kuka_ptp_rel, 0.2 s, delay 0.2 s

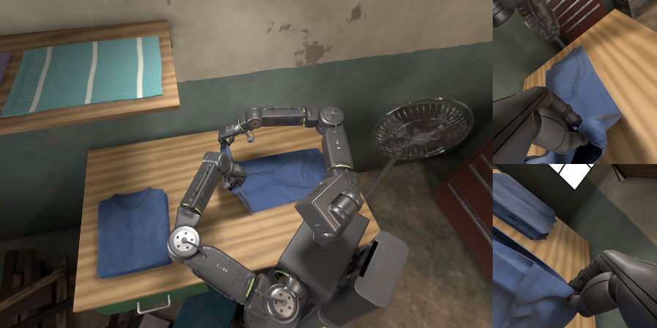R joints 106 58 -103 98 95 -45 5, 591 -221 205, 11 8 -99, 81 57 14, 0, tips 13 31 105, 18 43 106, 5 43 107, -10 38 102, -23 40 92. L joints 101 12 -91 87 121 -71 -45, 432 -89 205, 7 12 -99, 45 88 14, 1, tips 13 -29 105, 19 -43 106, 2 -42 105, -10 -40 103, -23 -40 92. Torso joints 679. Base. Camera 74 395 1202, 32 -48 -82, -82 -57 2

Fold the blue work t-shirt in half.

R: PTP_REL {A1 1.46, A2 4.31, A3 1.45, A4 1.93, A5 1.87, A6 -2.86, A7 -2.41}
L: PTP_REL {A1 1.96, A2 -3.32, A3 0.94, A4 -0.82, A5 0.75, A6 -0.19, A7 3.06}
L: GRIP(0.0)
